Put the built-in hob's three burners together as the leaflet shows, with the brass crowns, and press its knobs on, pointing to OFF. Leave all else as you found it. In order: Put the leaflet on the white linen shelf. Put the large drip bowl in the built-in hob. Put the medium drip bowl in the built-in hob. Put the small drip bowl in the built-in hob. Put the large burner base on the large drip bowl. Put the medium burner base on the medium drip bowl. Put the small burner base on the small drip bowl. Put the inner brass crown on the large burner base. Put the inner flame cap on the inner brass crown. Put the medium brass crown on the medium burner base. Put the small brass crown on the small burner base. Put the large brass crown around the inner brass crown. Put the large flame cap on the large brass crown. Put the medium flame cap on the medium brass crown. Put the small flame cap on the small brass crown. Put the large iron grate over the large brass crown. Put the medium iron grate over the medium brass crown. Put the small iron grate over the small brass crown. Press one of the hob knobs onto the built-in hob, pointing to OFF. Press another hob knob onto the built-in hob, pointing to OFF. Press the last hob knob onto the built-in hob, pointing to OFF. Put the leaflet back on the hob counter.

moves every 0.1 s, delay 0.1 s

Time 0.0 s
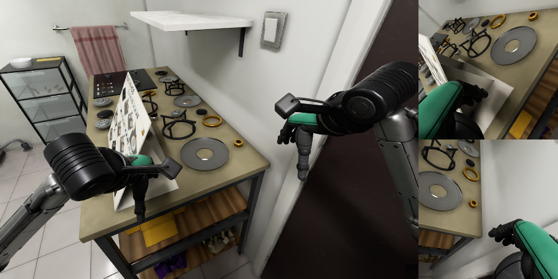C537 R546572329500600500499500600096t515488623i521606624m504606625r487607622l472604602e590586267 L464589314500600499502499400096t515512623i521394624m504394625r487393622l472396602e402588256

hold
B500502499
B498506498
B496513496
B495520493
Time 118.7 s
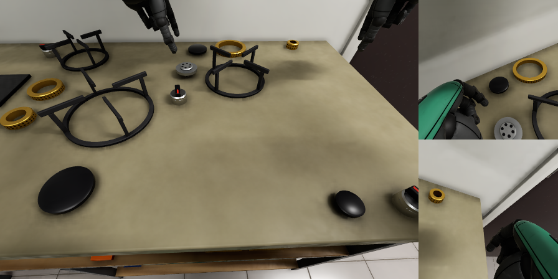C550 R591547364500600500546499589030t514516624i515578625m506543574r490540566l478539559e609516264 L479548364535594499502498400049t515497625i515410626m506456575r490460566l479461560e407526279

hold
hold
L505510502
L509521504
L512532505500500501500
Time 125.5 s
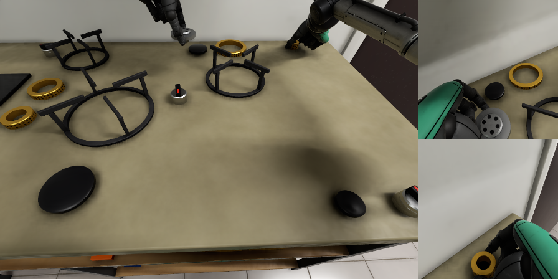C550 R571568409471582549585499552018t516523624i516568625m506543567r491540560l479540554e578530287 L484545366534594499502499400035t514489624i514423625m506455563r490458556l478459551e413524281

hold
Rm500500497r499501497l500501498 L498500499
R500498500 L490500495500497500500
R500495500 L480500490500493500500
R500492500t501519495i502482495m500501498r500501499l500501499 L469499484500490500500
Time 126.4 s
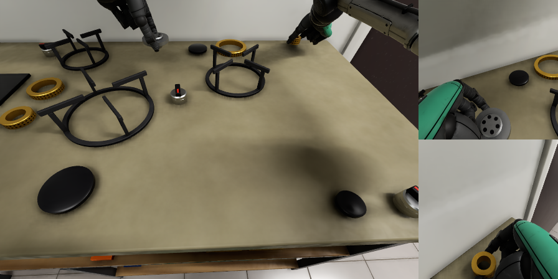C550 R571561409471582549585499552019t515523624i515569626m506545563r490542556l478542551e578525287 L465545356533594508525499403035t514489624i514423625m506455563r490458556l478459551e394526269

R503457482500493500500t502515497i502485496 L454500476499486500500e472498470
R505469471500488500500t502517496i502483495 L454500475499486501500
R506486462500483500500t502519495i502481494 L454499475499485501500
R507497457500481500500t502521494i502479493 L455500476499485500500
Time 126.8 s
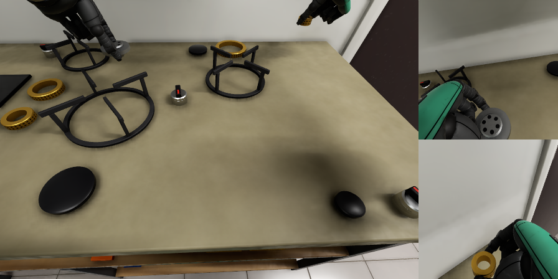C550 R572547400465582545578499563018t515523624i515569625m506545563r490543556l478542551e595522278 L444546347530594515545500411035t514489624i514423625m506455563r490458556l478459551e383527256

R506500456500481500500t502522494i503479493 L455500477499486500500
R505499456500481500500 L454500476500486500500
R505499457500481500500e532504465 L454499476500485500500
R505500458500481500500 L455499477499485501500
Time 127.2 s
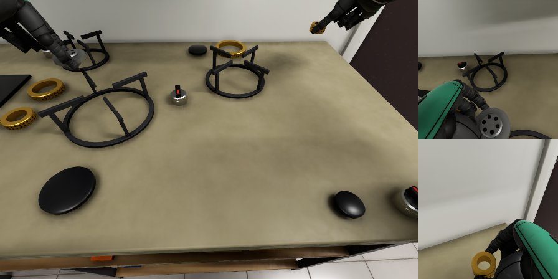C550 R574547381454582534558499581018t515523624i515568625m506545563r490543556l478542551e612525263 L425546337526594521563500423035t514489624i514423625m506455563r490458556l478459551e375527242

R505500461499482501500 L459500479499487501500
R504501468499485501500 L467500483500490500500
R503500477500489500500 L476500487500492500500
R502500488500494500500 L487500493
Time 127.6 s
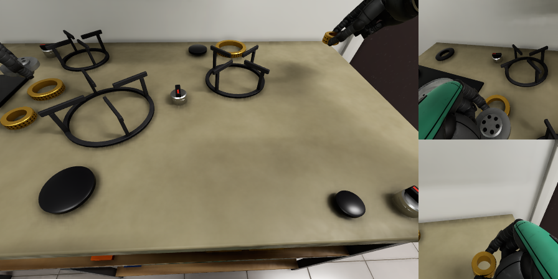C550 R576547366448582523538499592018t515523624i515568625m506545563r490543556l478542551e619526252 L408545329522594525576500435035t514489624i514423625m506455563r490458556l478459551e372528231

R501500496
hold
hold
hold
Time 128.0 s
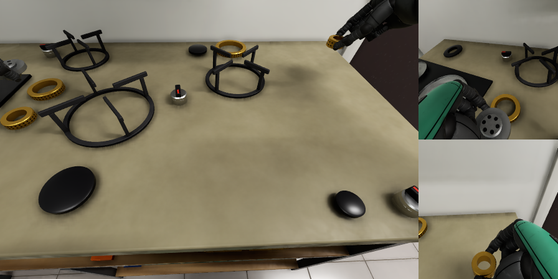C550 R576547364447582521535499594018t515523624i515568625m506545563r490543556l478542551e619527251 L406546328521594526578500437035t514489624i514423625m506455563r490458556l478459551e372528230

B499503500
B497509500
B495515500
B494521500
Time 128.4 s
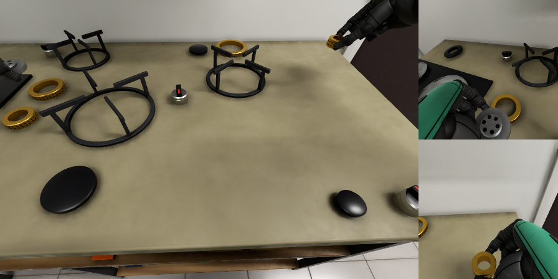C550 R576547364447582521535499594018t515523624i515568625m506545563r490543556l478542551e618527250 L406545328521594525578500437035t514489624i514423625m506455563r490458556l478459551e370528230

B492527500
B490533500
B489538500
B488543500
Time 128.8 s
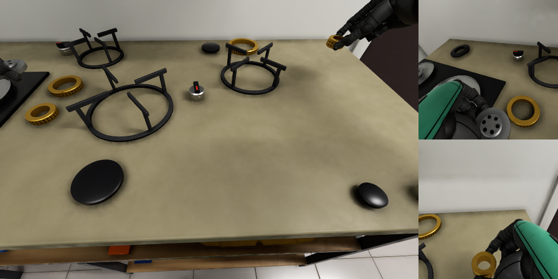C550 R576547364447582521535499594018t515523624i515568625m506545563r490543556l478542551e617527250 L406546328521594525578500437035t514489624i514423625m506455563r490458556l478459551e369528230

B486547500
B484550501
R499498499 B484553501
B483556500
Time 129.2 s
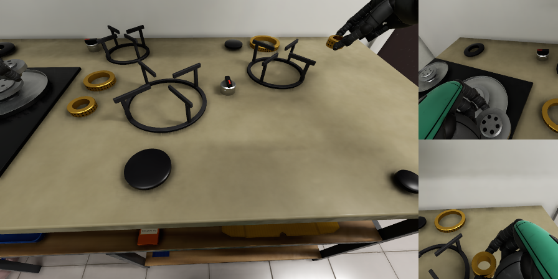C550 R576547364447582521535499594018t515523624i515568625m506545563r490543556l478542551e616527250 L406546328521594525578500437035t514489624i514423625m506455563r490458556l478459551e369528230

B483559500
B482560500
B482560500
B482560500
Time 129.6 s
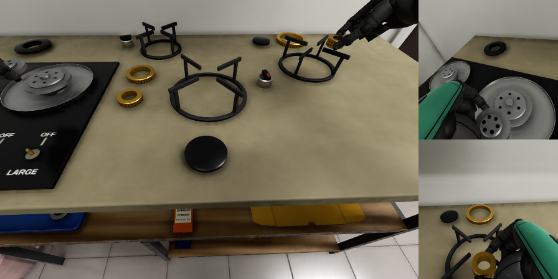C550 R576547364447582521535499594018t515523624i515568625m506545563r490543556l478542551e616527250 L406546328521594525578500437035t514489624i514423625m506455563r490458556l478459551e369528229

B482559501
B482557500
B483555500
B484553500
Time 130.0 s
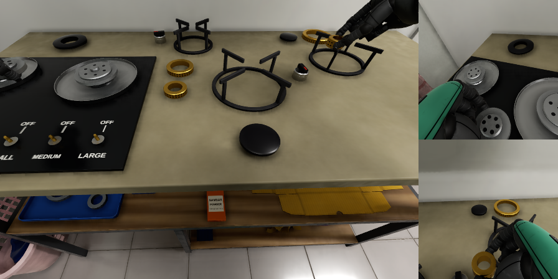C550 R576547364447582521535499594018t515523624i515568625m506545563r490543556l478542551e617527250 L406546328521594525578500437035t514489624i514423625m506455563r490458556l478459551e369528230

B485550501
B487546500
B488541500
B489536500
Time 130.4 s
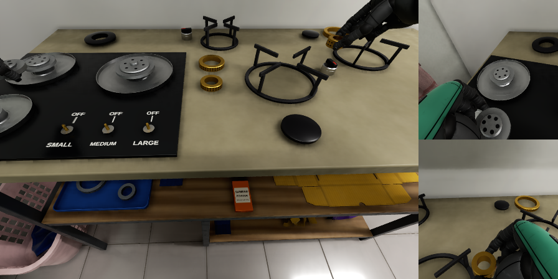C550 R576547364447582521535499594018t515523624i515568625m506545563r490543556l478542551e618527250 L406546328521594526578500437035t514489624i514423625m506455563r490458556l478459551e370528230

B490531501
B492526500
B494520500
B497513500
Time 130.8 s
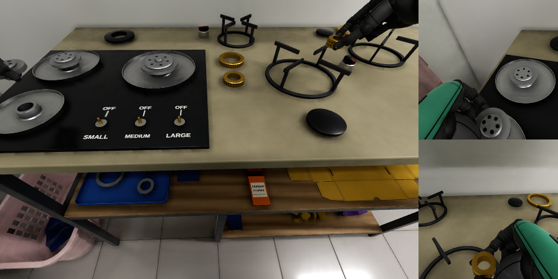C550 R576547364447582521535499594018t515523624i515568625m506545563r490543556l478542551e619527251 L406546328521594526578500437035t514489624i514423625m506455563r490458556l478459551e371528231

B498507500
hold
hold
hold
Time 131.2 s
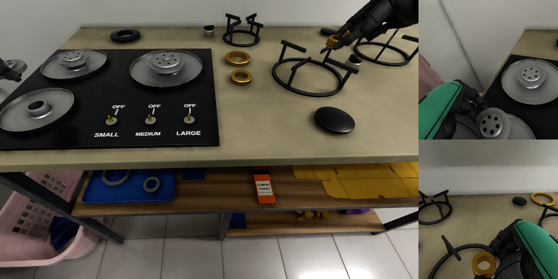C550 R576547364447582521535499594018t515523624i515568625m506545563r490543556l478542551e619527251 L406546328521594525578500437035t514489624i514423625m506455563r490458556l478459551e372528231

hold
hold
L500508497
L501517495
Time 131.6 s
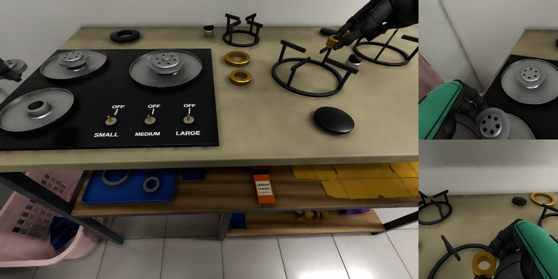C550 R576547364447582521535499594018t515523624i515568625m506545563r490543556l478542551e619527251 L406546328521594526578500437035t514489624i514423625m506455563r490458556l478459551e372528230

L501526494
L502531495
L501527496
L500521498
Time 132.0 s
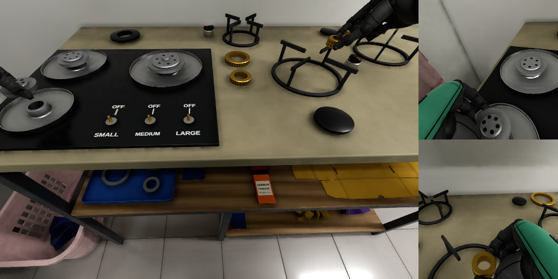C550 R576547364447582521535499594018t515523624i515568625m506545563r490543556l478542551e619527251 L407558326521594525577500437035t514489624i514423625m506455563r490458556l478459551e371529226

L500516499
L500512500
L500507500
hold
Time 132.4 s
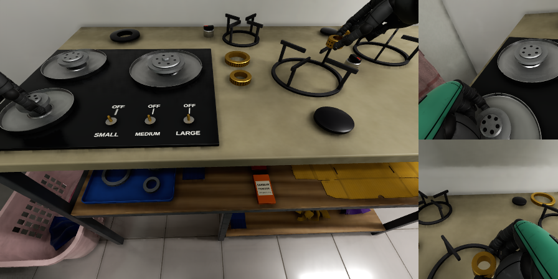C550 R576547364447582521535499594018t515523624i515568625m506545563r490543556l478542551e619527251 L407564326521594526577500437035t514489624i514423625m506455563r490458556l478459551e371530225

hold
hold
R488499501500499500500 L500500500t500489499i502512499
R475499501500497500500 L500499500t499500500i500500501
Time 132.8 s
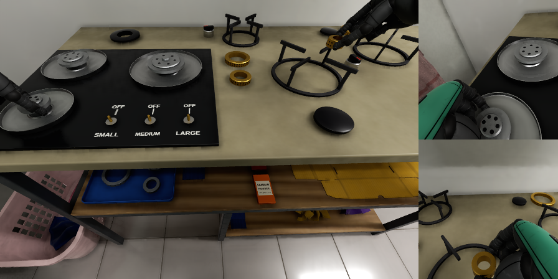C550 R574547364447582520535499594018t515523624i515568625m506545563r490543556l478542551e619527252 L407564326521594526578500437035t514489624i514422625m506455563r490458556l478459551e371530225

R462500502500496500500 Lt500501500i500499500
R453500503500495500500 Lt500501500i499499500
R448499503500495500500 Lt501502500i500498499
R447499503500495500500e483495524 L500498500t500502500i500498500
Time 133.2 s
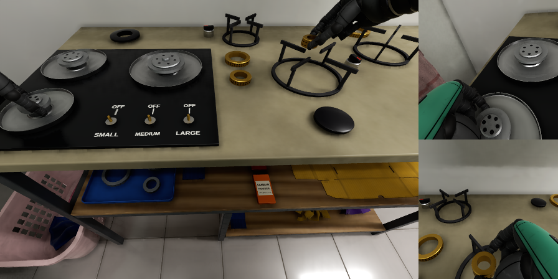C550 R555547365445582516528499596018t515523624i515568625m506545563r490543556l478542551e614527259 L407564326521594526578500437039t514492624i514420625m506455563r490458556l478459551e371530225

R446499503500494500500e481494524 L500489499t501508500i501491500m500501504r500500503l500500502
R446499503500494500500e480495523 L500478499500501500500t501505500m500501506r500501504l500501503
R447499503500494500500e477496524 L499466499498503502500t501502500m500500506r500503504l501502506
R447500504500495500500e475497524 L497461500495506504500m500500506r500502505
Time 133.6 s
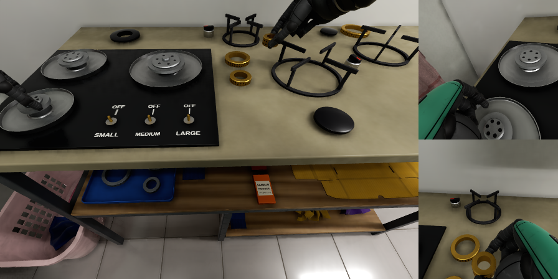C550 R532547367444582511519499598018t515523624i515568625m506545563r490543556l478542551e605524270 L407556326521595524576500435048t515497624i515412625m506456568r490459560l478460554e371529226

R446499504500495500500e472497524 L496470500493509506500t500498500m500500505r500500504l500500503
R447500503500494500500e470498523 L495486499492511507500t500499500m500501504r500500504l500500502
R447498503500494501500e469497521 L494494499492512508500m500500503l500500502
R446499503500495501500e466497520 L494498499492512509500r500500502
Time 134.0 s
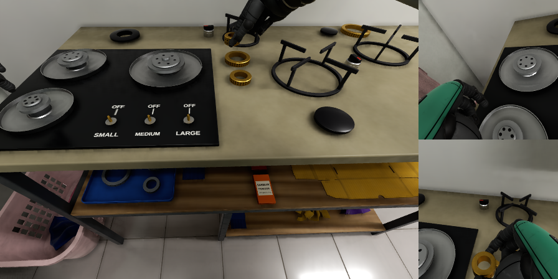C550 R506547368443582505510500600018t515523624i515568625m506545563r490543556l478542551e592523280 L404547325512599509564499423047t515496624i515411625m506456574r490460565l478460558e372528231

R446500503500495500500e463498519 L496500499493512509500m500500501
R447499504501494500500e461498517 L496499499494511509500
R448500503501494500500e459499515 L497500498496509507500
R451499503500495500500e459499512 L497499499497506505500
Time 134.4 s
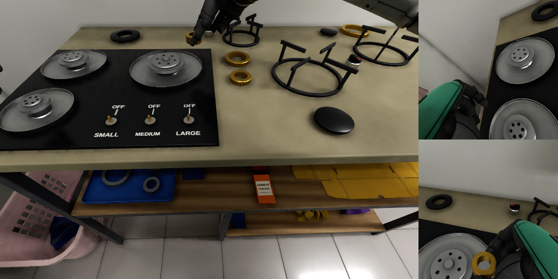C550 R486548370443582501502500600018t515523624i515568625m506545563r490543556l478542551e575522287 L402548324502600500552499415047t515496624i515411625m506456574r490460566l478460559e372528233

R460499502500496500500e466499508 L498500499498503503500
R471500502e474500505
R485499501501499501500e487499502 L501499500
Re498499500
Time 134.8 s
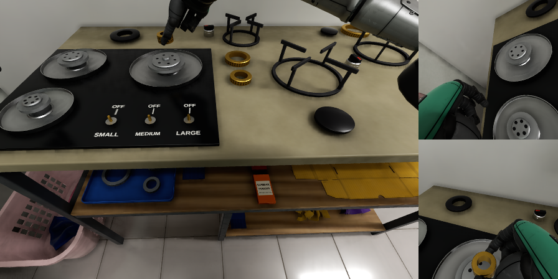C550 R472548370443582499498500600018t515523624i515568625m506545563r490543556l478542551e564522290 L402548324499600498550499413047t515496624i515411625m506456574r490460566l478460559e373527234

hold
hold
hold
hold
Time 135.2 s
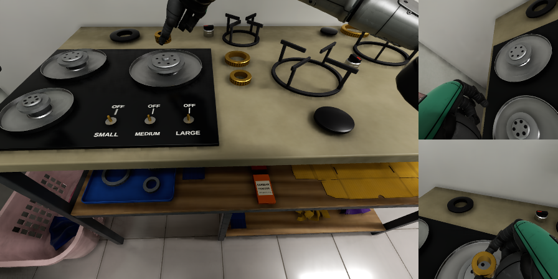C550 R472547370443582499498500600018t515523624i515568625m506545563r490543556l478542551e564522290 L402547324499600498550499414047t515496624i515411625m506456574r490460566l478460559e373527234

R499508501
R497519502
R497525502
R499523501
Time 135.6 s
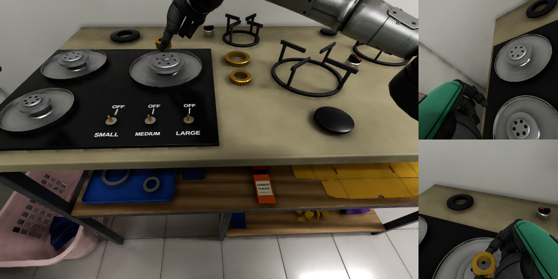C550 R472554371443582499498500600018t515523624i515568625m506545563r490543556l478542551e564525290 L402547324499600498550499414047t515496624i515411625m506456574r490460566l478460559e373527234

R500517500
R501512499
R501506499
hold
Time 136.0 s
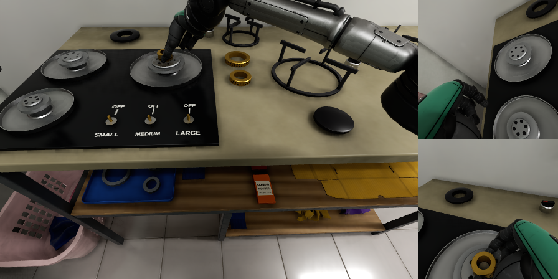C550 R472560371443582499498499600018t516523624i515568625m506545563r490543556l478542551e564528290 L402547324499600499550499414047t515496624i515411625m506456574r490460566l478460559e372528234

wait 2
Rt500517496i502484496
R500500501t500506499i501495499
Rt500499500i500501500
Rt500499500i500501500
Rt500499500i500502500
R500498500t500499500i500503500
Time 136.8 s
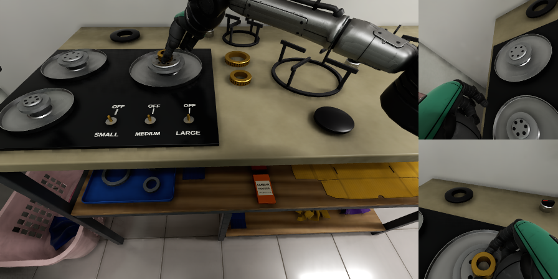C550 R472559371443582499498499600022t516520625i515569625m506545563r490543556l478542551e564528290 L402547324499600498550499414047t515496624i515411625m506456574r490460566l478460559e373528234

R501489499t500495500i500507500m500500502r500499501l500499501
R505478498500501500500t500498500i500504500m500499504r500499502
R518471496500504499500t499494500i500507500m500500506r500497504l501497503
R532472493500507498500t499495500i500506500m500500506r500498506l501498505e525482494
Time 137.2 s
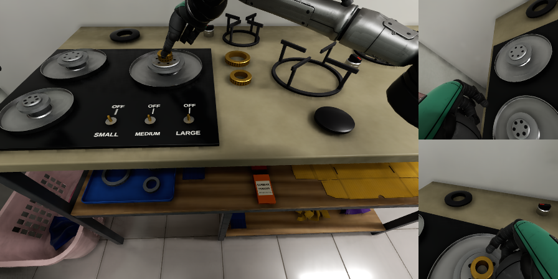C550 R475552370443582501500500600028t516516625i515576625m506544567r490542558l478541553e567524289 L402547324500600498550499414047t515496624i515411625m506456574r490460566l478460559e373527234

R544482491500509498500m500500506r500499504e537485489
R551494490500510497500m500499505r500500502e542493486
R554500489499510497500r500500502l500500502e542498484
R553500489499511497500m500500502e539497482
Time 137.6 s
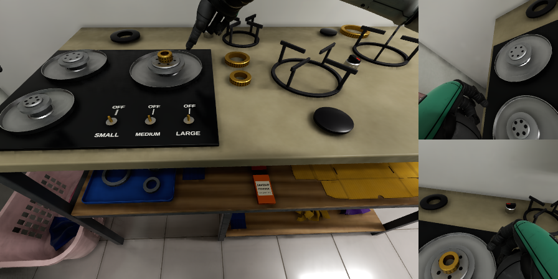C550 R498547366447584510517499599035t515512625i515581625m506543573r490540563l479539557e583520284 L402547324500600498550499414047t515496624i515411625m506456574r490460566l478460559e372527234

R553499490499511497500r500500502l500500502e536497480
R553500489499510497500r500500502l500500502e534499479
R553500489499510497500r500500502e532500478
R553501490498511497500e529499477
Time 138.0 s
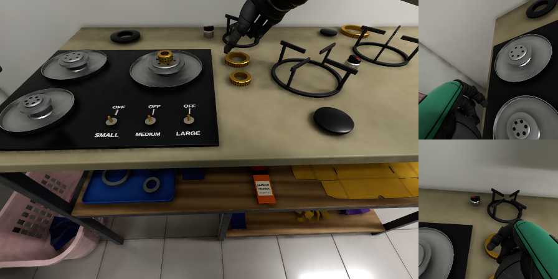C550 R519547362452586516530499595035t515512625i515581625m506544574r490540565l478539559e598520275 L402547324500600498550499414047t515496624i515411625m506456574r490460566l478460559e372528234

R552500491499511498500
R552499490499511498500
R553501489498511497500
R553500490498511497500
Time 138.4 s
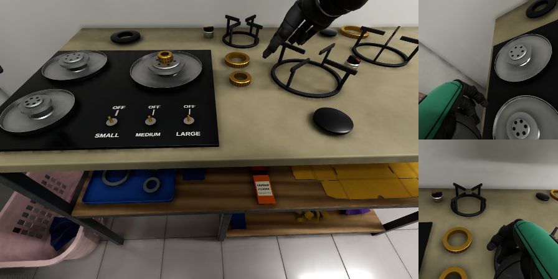C550 R542548359458588522546499589035t515512625i515581625m506544574r490540565l478539560e610521265 L402548324500600498550499414047t515496624i515411625m506456574r490460566l478460559e372528234

R552500491499511497500e520501474
R552500490499510498500
R552499490498510498500
R552500490498511498500
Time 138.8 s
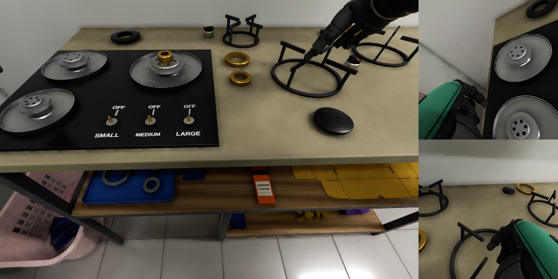C550 R564548354464590527559499581035t515512625i515581625m506544574r490540565l478539560e617523254 L402548324500600498550499414047t515496624i515411625m506456574r490460566l478460559e372528234

R552499491498511498500
R552499491498511498500
R552500490498511498500
R552500490498511498500
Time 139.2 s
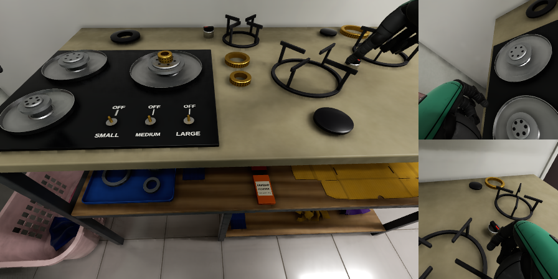C550 R587548350471591530572500570035t515512625i515581625m506544574r490540565l478539560e622525244 L402548324500600498550499414047t515496624i515411625m506456574r490460566l478460559e372528234

R552499491498511498500
R552499491498511498500
R552500491498511498500
R552499491498511498500
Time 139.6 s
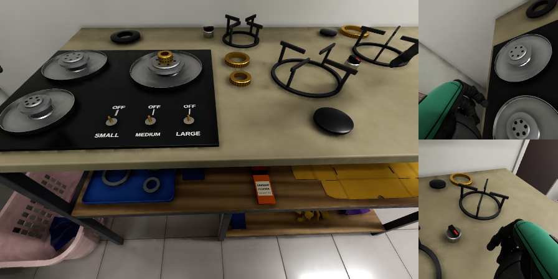C550 R610548346479593531582500557035t515512625i515581625m506544574r490540565l478539560e625526237 L402548324499600498550499414047t515496624i515411625m506456574r490460566l478460559e372528234

R550499491498511498500
R548499491498510499500
R539500493499508499500
R528500495499506499500
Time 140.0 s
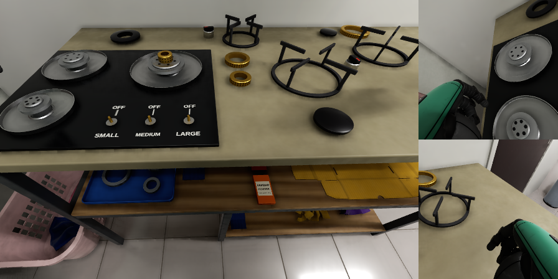C550 R631548343485594531589500545035t515512625i515581625m506544574r490540565l478539560e625527234 L402548324499600498550499414047t515496624i515411625m506456574r490460566l478460559e372528234

R514500497
R504499499
hold
hold
hold
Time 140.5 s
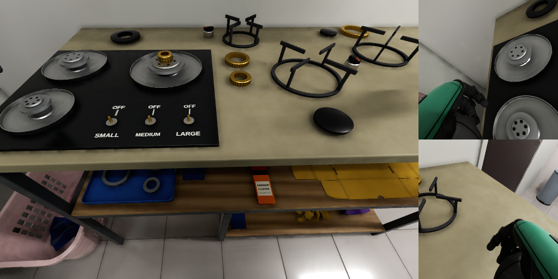C550 R634548342486594531591499542035t515512625i515581625m506544574r490540565l478539560e625527234 L402548324499600498550499414047t515496624i515411625m506456574r490460566l478460559e372528234

hold
B500499495
B501495482
B501491464
B502487449
